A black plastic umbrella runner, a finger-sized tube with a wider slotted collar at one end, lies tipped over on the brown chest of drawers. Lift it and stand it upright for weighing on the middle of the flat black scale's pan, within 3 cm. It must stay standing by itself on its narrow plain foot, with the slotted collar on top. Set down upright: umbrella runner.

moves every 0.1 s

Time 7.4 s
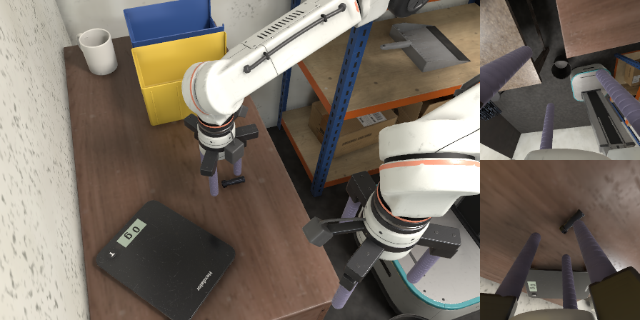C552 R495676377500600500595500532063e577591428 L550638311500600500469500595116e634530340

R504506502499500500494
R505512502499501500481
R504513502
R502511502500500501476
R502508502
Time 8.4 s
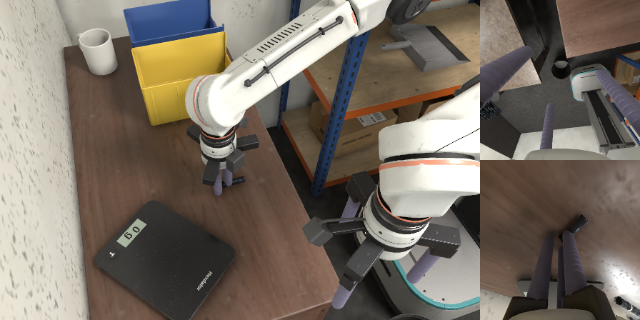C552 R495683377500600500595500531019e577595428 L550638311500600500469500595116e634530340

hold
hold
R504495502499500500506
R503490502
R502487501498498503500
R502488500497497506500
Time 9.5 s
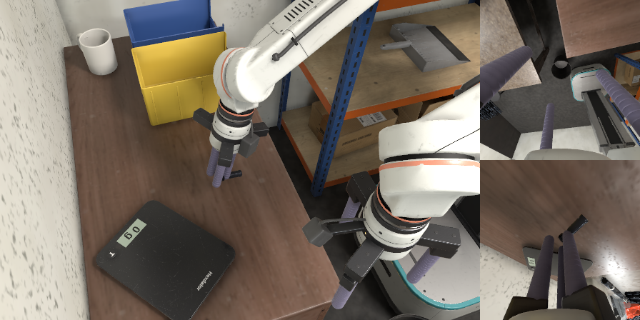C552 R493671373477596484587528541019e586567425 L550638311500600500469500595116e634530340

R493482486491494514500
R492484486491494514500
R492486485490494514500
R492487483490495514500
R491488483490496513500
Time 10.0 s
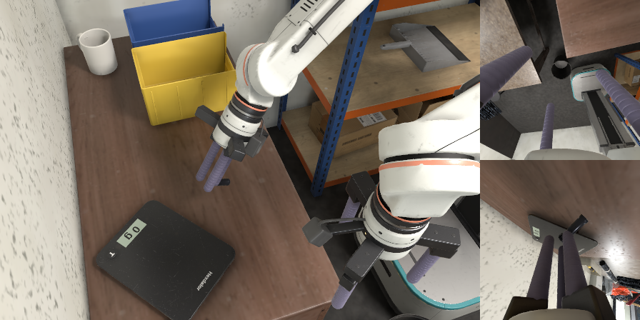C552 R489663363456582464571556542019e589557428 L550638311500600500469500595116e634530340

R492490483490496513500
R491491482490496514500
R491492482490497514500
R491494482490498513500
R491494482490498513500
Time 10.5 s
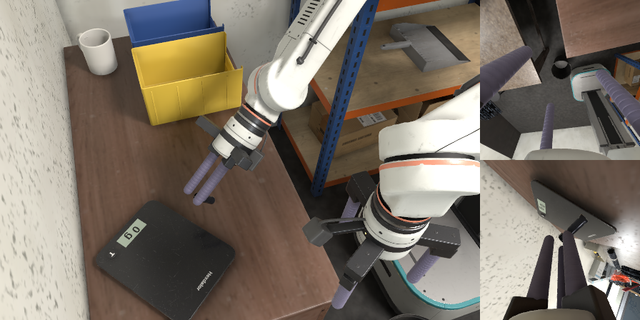C552 R484660354442564450554577535019e581559438 L550638311500600500469500595116e634530340

R491495482490499514500e477528519
R491496482489499514500e479533515
R491497482489499514500e483537509
R491498482490500514500e487539503
R492499482490501515500e490543495
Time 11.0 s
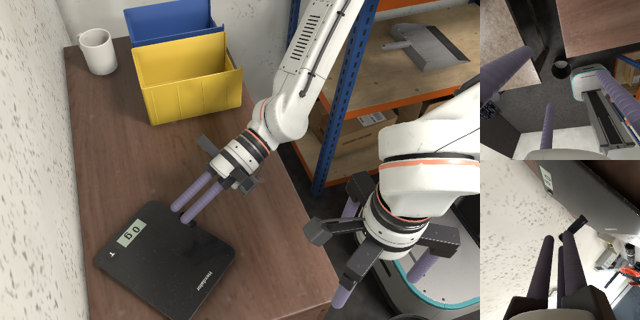C552 R478658342428534439529594518019e572574444 L549638311500600500469500595116e634530340

R492501483491501515500e494545491
R493504483491501514500e498548487
R493505484491502514500e503550483
R495507487492502513500e507549480 Le495504499
R498508491494501511500
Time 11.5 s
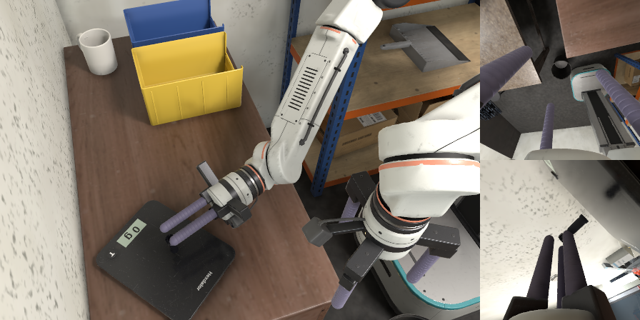C552 R474662334422505438505600502019e571597437 L550638311500600500469500595116e634529340

R501507495
R502505499
R501502502
hold
hold
hold
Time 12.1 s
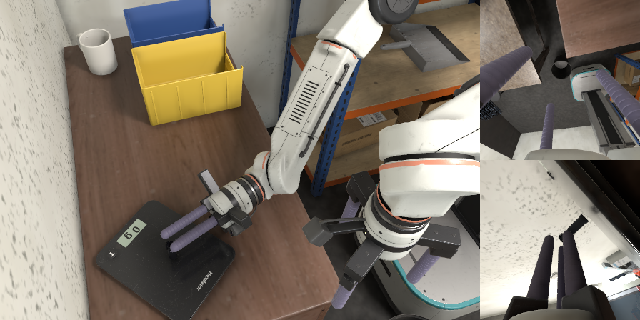C552 R474664333421502438502600501019e573604435 L550638311500600500469500595116e634530340

hold
hold
R502497503
hold
hold
R501498501
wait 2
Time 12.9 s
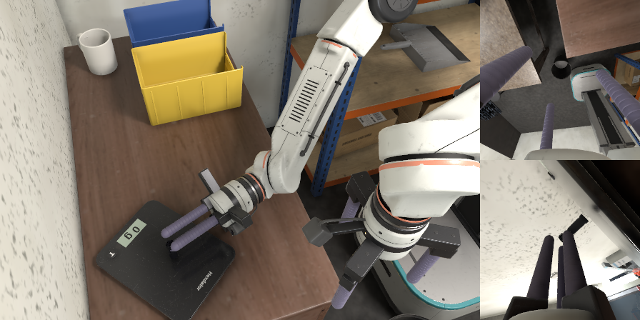C552 R474664333421502438502600501019e573603435 L550638311500600500469500595116e634530340

R501501501
R501503501
R502503502
R502502502
hold
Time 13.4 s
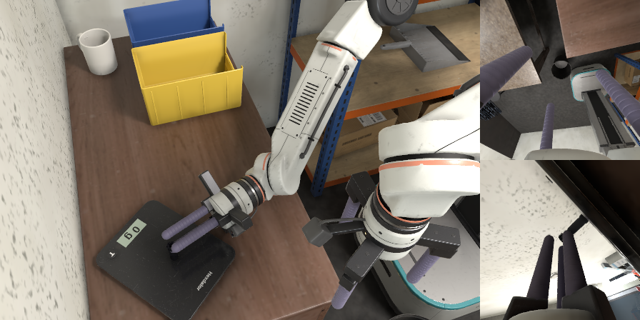C552 R474666333421502438502600501019e573605435 L550638311500600500469500595116e634530340

R501499501500500500522
R501499501
hold
hold
R502498502
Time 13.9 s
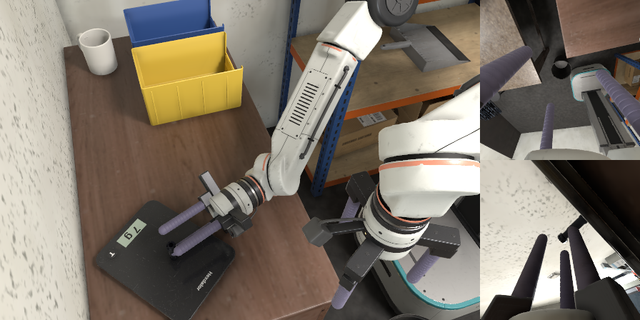C552 R474666333421502438502600501041e573605435 L550638311500600500469500595116e634530340

R506495505
R511491509
R517484514
R520475516499500500540
R520466516
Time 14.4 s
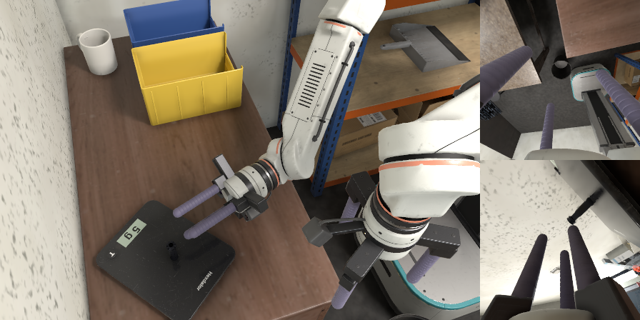C552 R481658339421502438502600501041e571592439 L550638311500600500469500595116e634530340

R517463513500500501540
R512468509500500501540
R507477505500500500540
R503487503500500500535
hold
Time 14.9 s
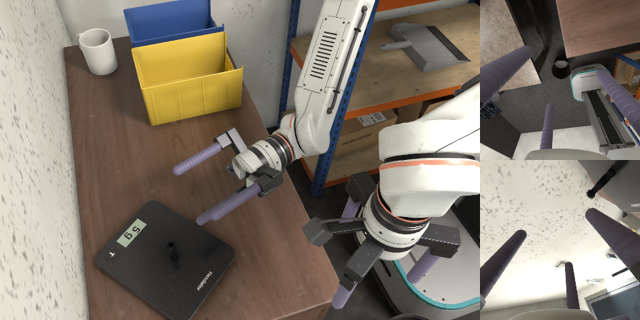C552 R486646342421502438502600501116e571576444 L550638311500600500469500595116e634530340

hold
hold
hold
hold
hold
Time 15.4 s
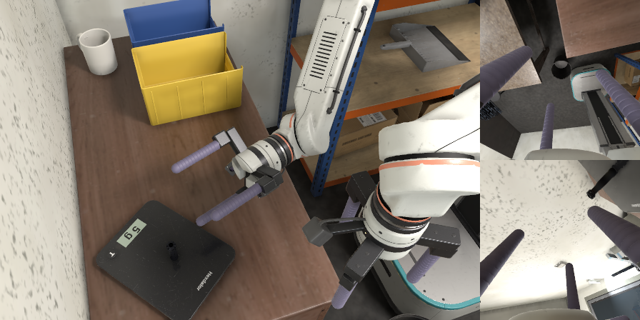C552 R486646342421502438502600501116e571576444 L550638311500600500469500595116e634530340

hold
hold
hold
hold
hold
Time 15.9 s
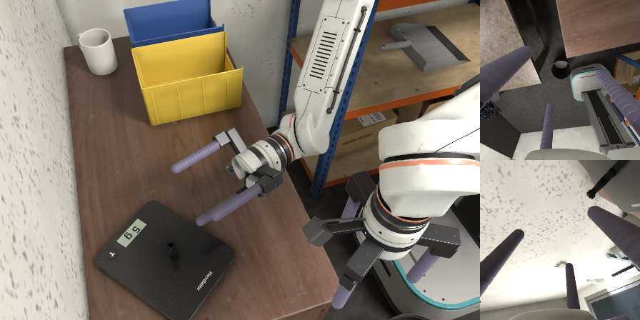C552 R486646342421502438502600501116e571576444 L550638311500600500469500595116e634530340

done
